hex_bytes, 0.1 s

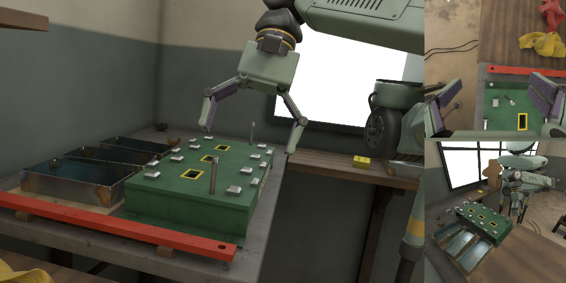R 60 108 489, -22 90 -37, -96 -15 22, 120. Base. Camera 289, 2 23 97, 100 -9 0

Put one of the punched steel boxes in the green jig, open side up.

8008008008008008000018487BC80D
